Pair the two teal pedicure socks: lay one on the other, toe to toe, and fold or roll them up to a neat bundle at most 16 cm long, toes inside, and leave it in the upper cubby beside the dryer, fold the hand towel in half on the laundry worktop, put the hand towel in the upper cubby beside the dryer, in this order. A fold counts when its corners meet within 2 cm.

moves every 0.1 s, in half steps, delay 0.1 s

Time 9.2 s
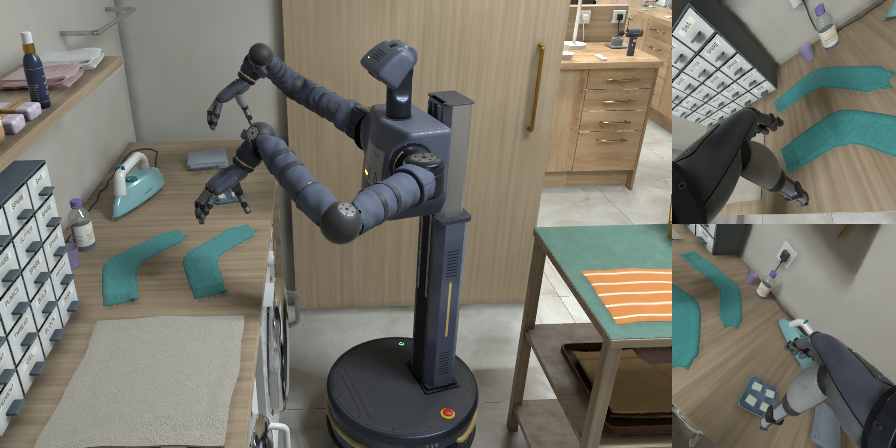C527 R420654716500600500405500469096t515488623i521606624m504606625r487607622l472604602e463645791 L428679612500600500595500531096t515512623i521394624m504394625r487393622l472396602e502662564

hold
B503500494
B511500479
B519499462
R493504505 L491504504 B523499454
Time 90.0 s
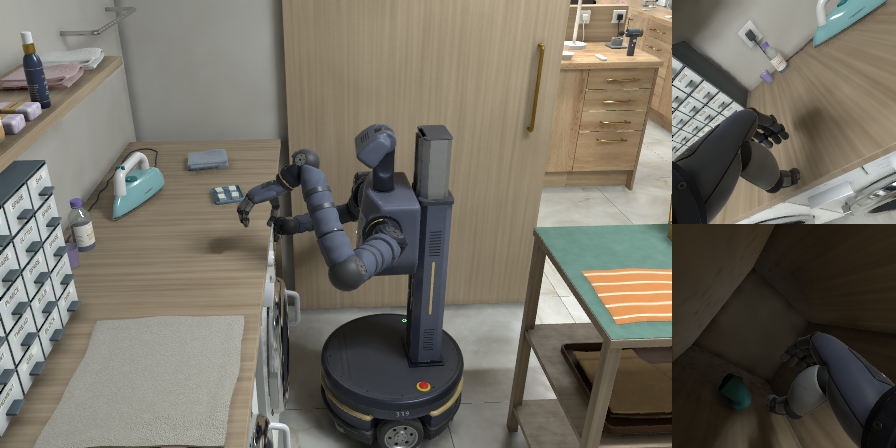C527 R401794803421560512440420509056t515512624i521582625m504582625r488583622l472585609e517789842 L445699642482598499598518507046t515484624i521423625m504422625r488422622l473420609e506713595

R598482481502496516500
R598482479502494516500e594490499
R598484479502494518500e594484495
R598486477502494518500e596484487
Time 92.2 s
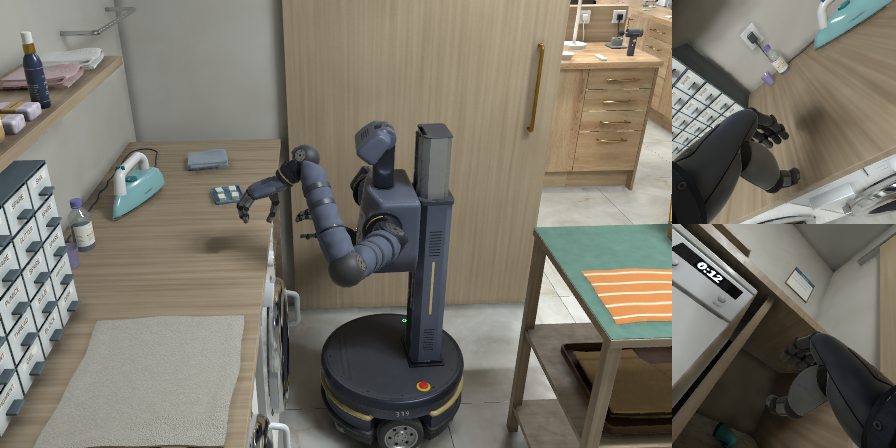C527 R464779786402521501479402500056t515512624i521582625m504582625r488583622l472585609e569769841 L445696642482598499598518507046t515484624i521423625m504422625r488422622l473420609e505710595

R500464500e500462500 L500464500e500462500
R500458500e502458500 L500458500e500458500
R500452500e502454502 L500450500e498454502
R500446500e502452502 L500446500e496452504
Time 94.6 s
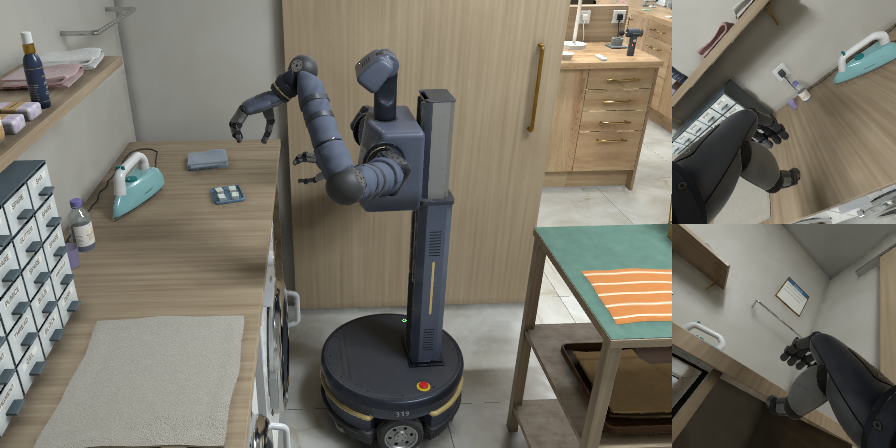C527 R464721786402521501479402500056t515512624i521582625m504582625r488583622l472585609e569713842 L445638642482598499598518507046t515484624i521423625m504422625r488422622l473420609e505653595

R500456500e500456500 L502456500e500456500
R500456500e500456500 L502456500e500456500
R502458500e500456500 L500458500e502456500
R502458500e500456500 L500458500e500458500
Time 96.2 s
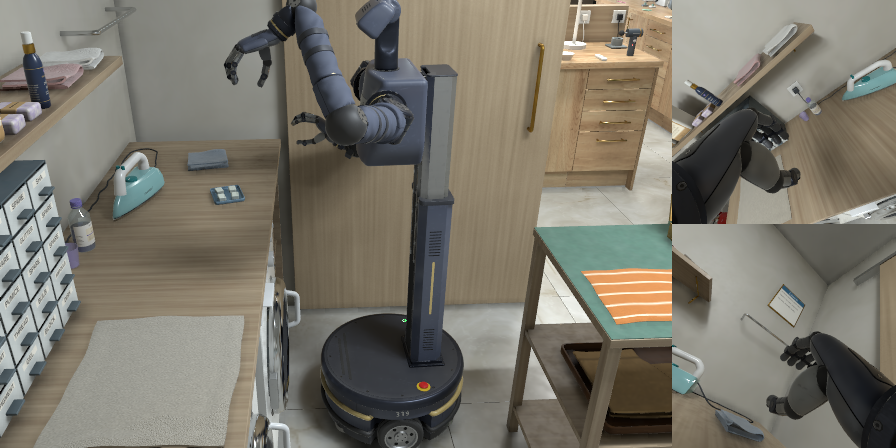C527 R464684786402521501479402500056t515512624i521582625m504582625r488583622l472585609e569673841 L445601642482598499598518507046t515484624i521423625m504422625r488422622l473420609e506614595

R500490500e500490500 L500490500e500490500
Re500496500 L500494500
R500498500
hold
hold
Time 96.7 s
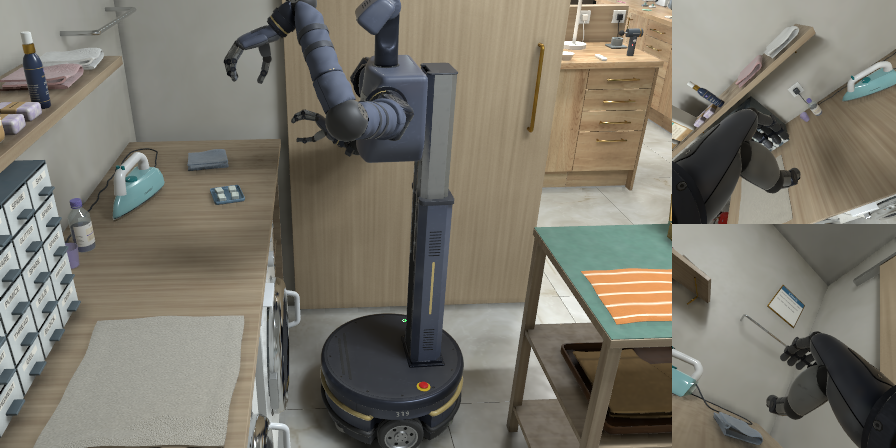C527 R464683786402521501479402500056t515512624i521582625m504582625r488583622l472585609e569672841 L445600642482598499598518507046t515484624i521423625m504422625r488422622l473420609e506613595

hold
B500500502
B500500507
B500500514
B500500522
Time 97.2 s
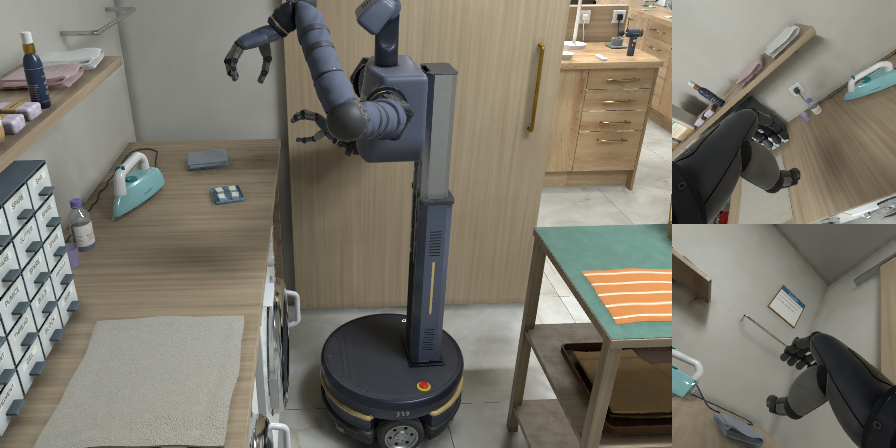C527 R464683786402521500479402500056t515512624i521582625m504582625r488583622l472585609e568672841 L446599641482598498598518508046t515484624i521423625m504422625r488422622l473420609e507613594

B500500529
L502500498 B500500535
B500500541
B500500548
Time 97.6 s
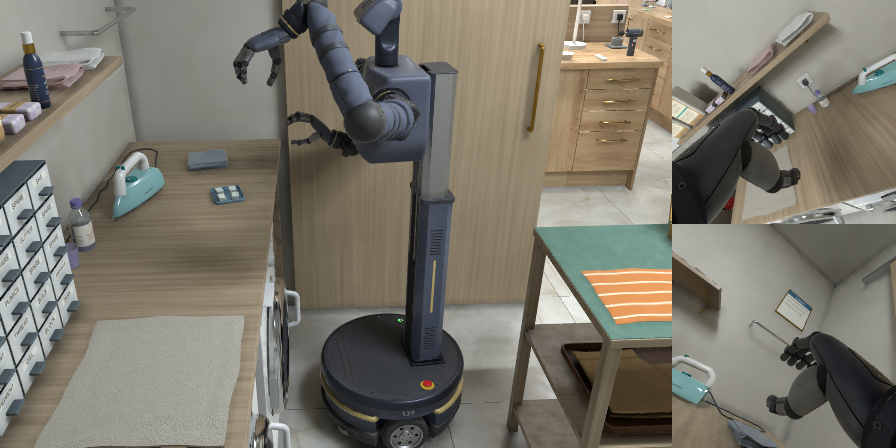C527 R459683778402521492479402498056t515512624i521582625m504582625r488583622l472585609e558672843 L453599633483598497597518516046t515484624i521423625m504422625r488422622l473420609e518613591

R498500498 L500498498 B500500554
B500500558
R500498500500498500500 L502500498 B500500563
B500500568
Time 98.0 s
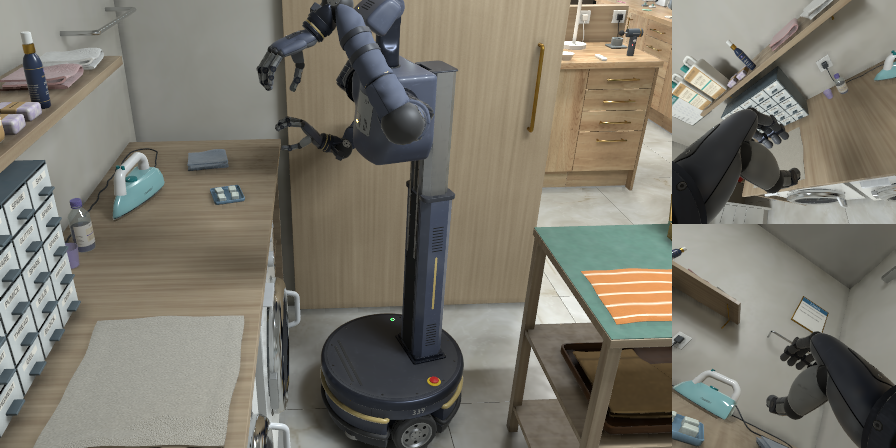C527 R452683763405520477480402495056t515512624i521582625m504582625r488583622l472585609e540673842 L470599618483598494593518531046t515484624i521423625m504422625r488422622l473420609e540613588

B500500572
R500500500 B500500575
R501500498 B500500578
B500500580
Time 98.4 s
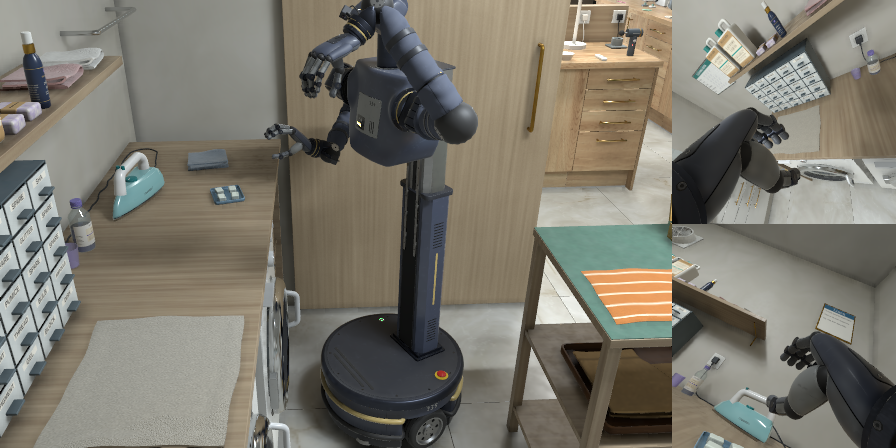C527 R446683741413521456482402491056t515512624i521582625m504582625r488583622l472585609e514672838 L495599604485598491584518551046t515484624i521423625m504422625r488422622l473420609e570613589

B500500582
B500500583
B500500584
B500500583
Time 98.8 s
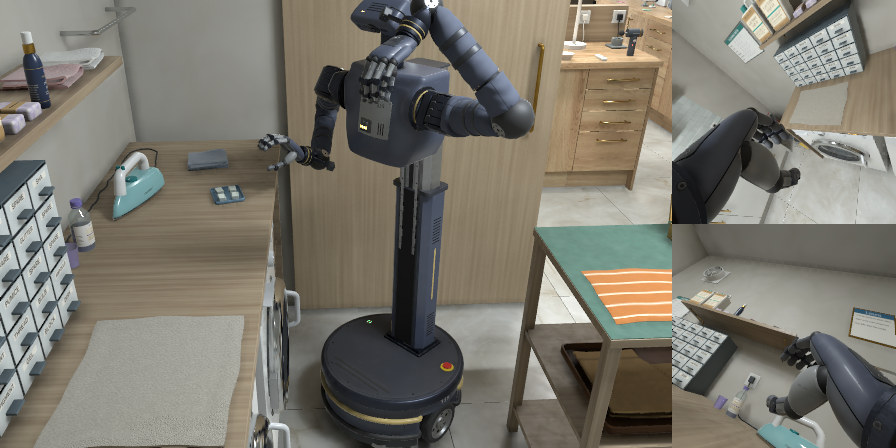C527 R445683715426521435485402487056t515512624i521582625m504582625r488583622l472585609e487672826 L527599594488598487569518570046t515484624i521423625m504422625r488422622l473420609e603613599

B500500583
B500500582
B500500580
B500500577
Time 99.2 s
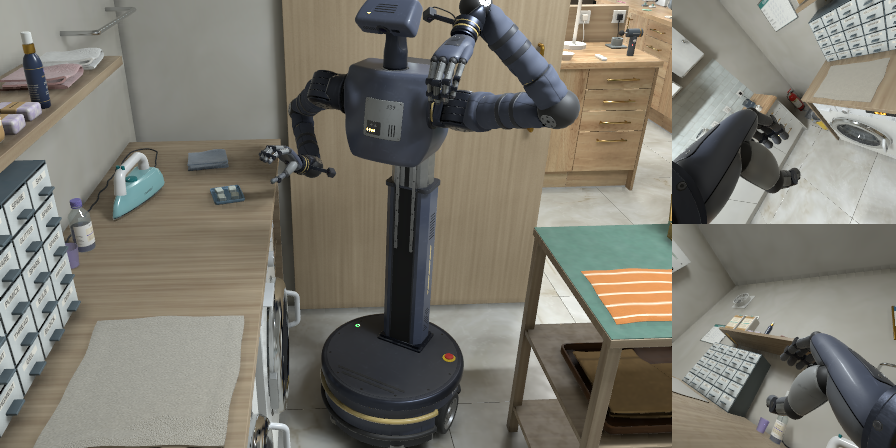C527 R452683689445521419488402483056t515512624i521582625m504582625r488583622l472585609e464672807 L561599593491598485549518585046t515484624i521423625m504422625r488422622l473420609e633613617

B500500573
B500500570
B500500566
B500500561
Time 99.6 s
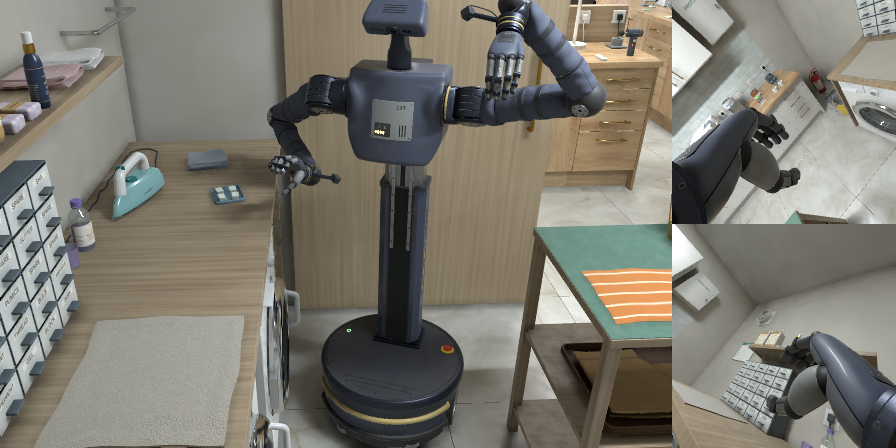C527 R462683668465521409493402481056t515512624i521582625m504582625r488583622l472585609e448672786 L590599599495598483529518594046t515484624i521423625m504422625r488422622l473420609e656613639

B500500556
R498500501 B500500551
B500500545
B500500538
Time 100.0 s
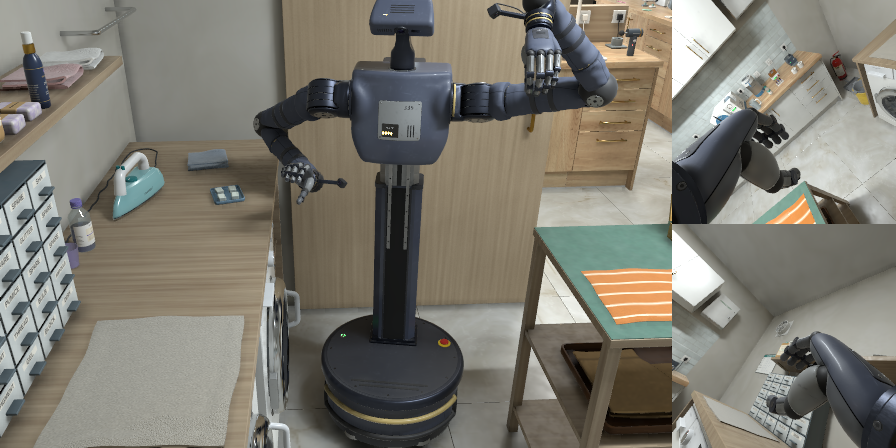C527 R475683653483521404496402480056t515512624i521582625m504582625r488583622l472585609e438672764 L614599610498598482510518598046t515484624i521423625m504422625r488422622l473420609e672613663

B500500532
L498500498 B500500525
R498500502 B500500518
R498500502500502500500 L496500498 B500500511
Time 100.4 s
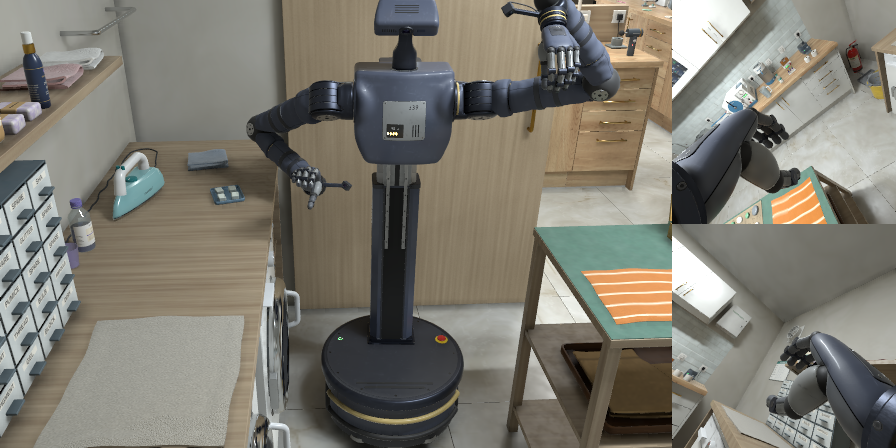C527 R481683647491521403498402480056t515512624i521582625m504582625r488583622l472585609e435672756 L623599615500598482502518598046t515484624i521423625m504422625r488422622l473420609e676613671

hold
B504500501
B510500500
B517500500
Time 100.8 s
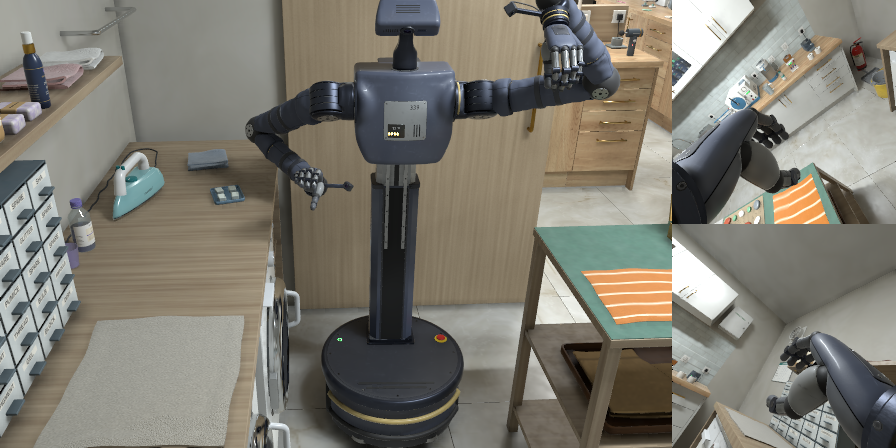C527 R483683646492520402498402480056t515512624i521582625m504582625r488583622l472585609e435672753 L625599617500598482500518598046t515484624i521423625m504422625r488422622l473420609e677613673

L502502492 B524500500
B531500500
B537500500
B543500500
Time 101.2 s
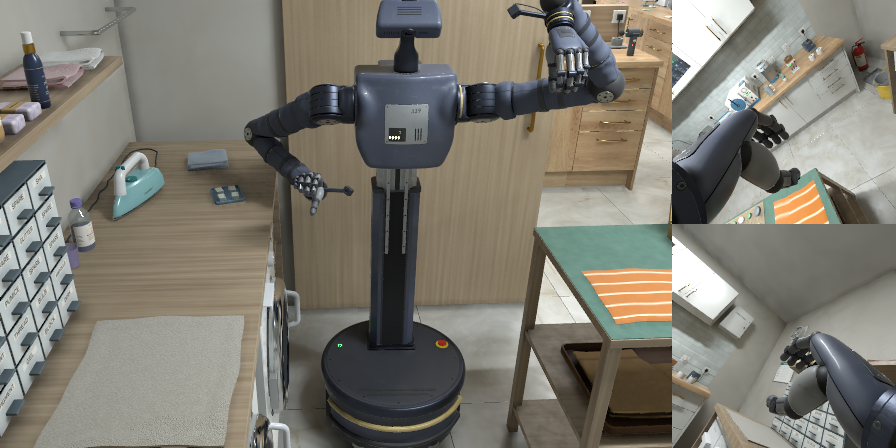C527 R483683636492520402498402480056t515512624i521582625m504582625r488583622l472585609e435672743 L626599607500598482500518598046t515484624i521423625m504422625r488422622l473420609e677613663

B549500500
B554500500
B558500501
B562500501
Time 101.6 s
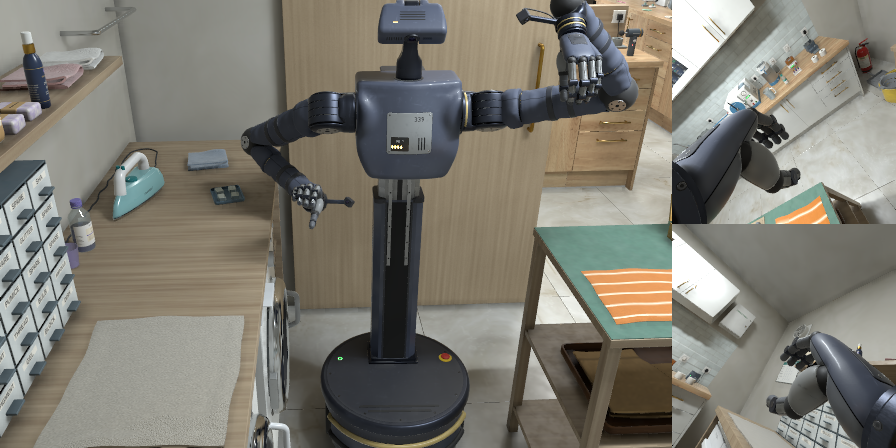C527 R483683611492520402498402480056t515512624i521582625m504582625r488583622l472585609e435672716 L626599582500598482500518598046t515484624i521423625m504422625r488422622l473420609e677613636

B565500501
B568500500
B570500500
B571500501
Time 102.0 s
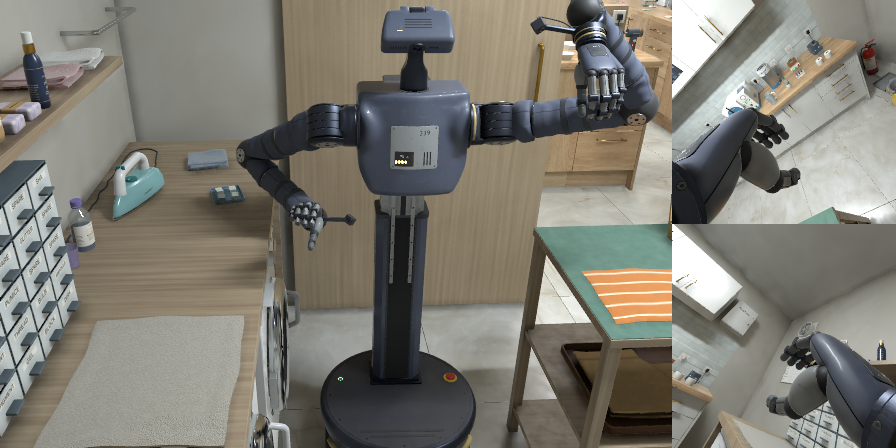C527 R483683586492520402498402480056t515512624i521582625m504582625r488583622l472585609e436672694 L626599557500598482500518598046t515484624i521423625m504422625r488422622l473420609e677613614

B571500501
B571500501
B571500500
B569500500
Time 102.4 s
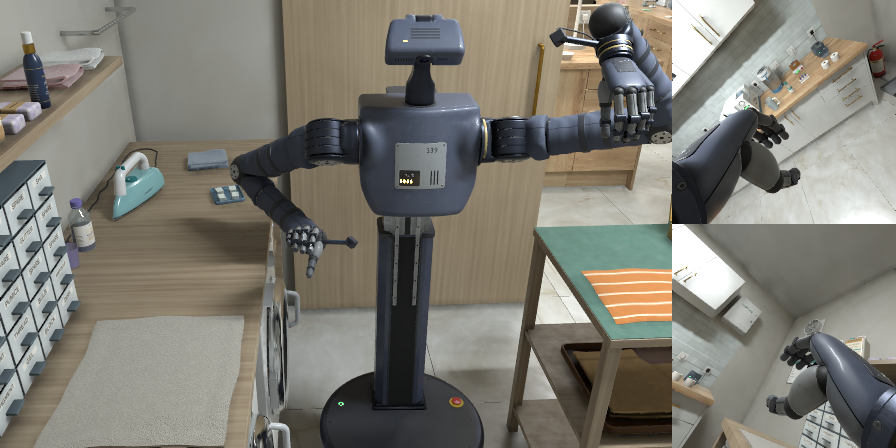C527 R484683554493521402498402479056t515512624i521582625m504582625r488583622l472585609e436672662 L627599526500598482499518598046t515484624i521423625m504422625r488422622l473420609e678613583

B566500500
B563500501
B560500501
B555500501
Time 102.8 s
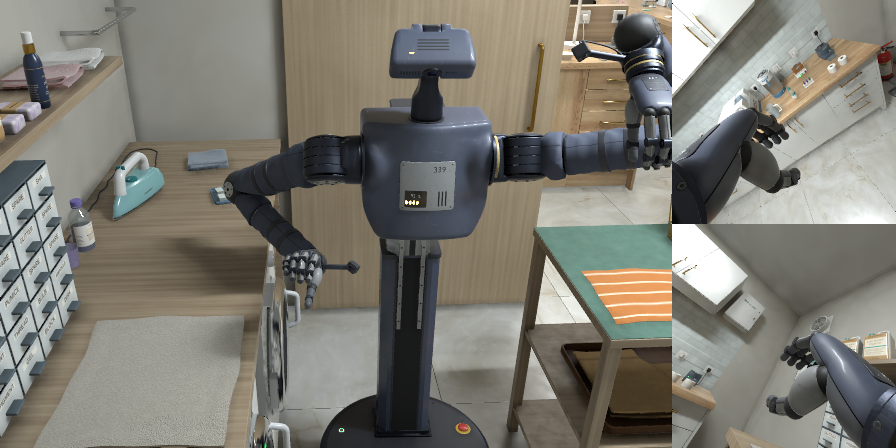C527 R484683524493521402498402479056t515512624i521582625m504582625r488583622l472585609e436672633 L627599496500598482499518598046t515484624i521423625m504422625r488422622l473420609e678613553

B550500500
B545500500
B540500500
B533500500
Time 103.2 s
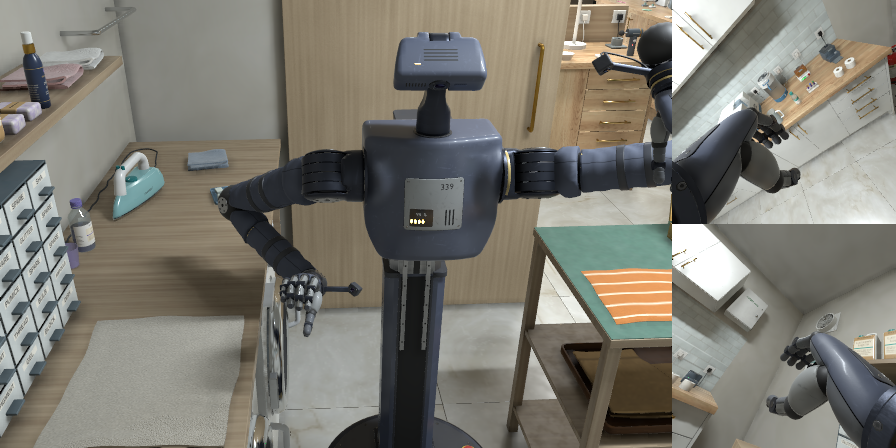C527 R485683502493521402498402479056t515512624i521582625m504582625r488583622l472585609e437672610 L628599473500598482499518598046t515484624i521423625m504422625r488422622l473420609e679613531

B527500500
B520500500
B513500500
hold
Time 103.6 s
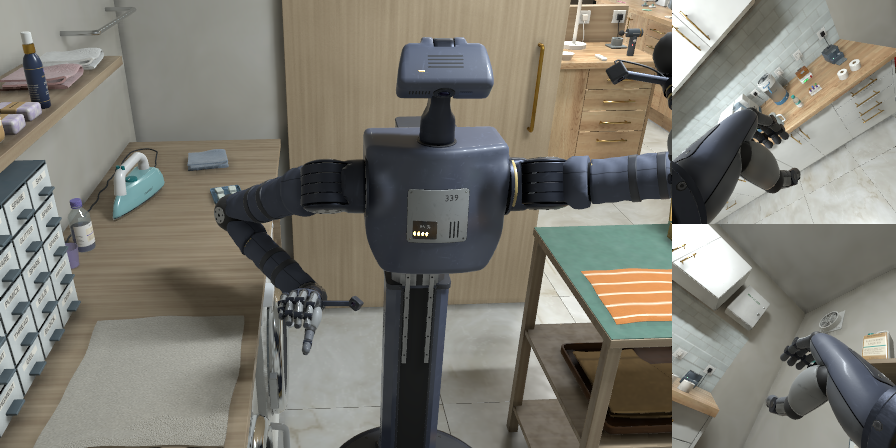C527 R485683489493521402498402479056t515512624i521582625m504582625r488583622l472585609e437672598 L628600461500598482499518598046t515484624i521423625m504422625r488422622l473420609e679613519

B501500496
B500500488
B500500477
R498500498 B500500466
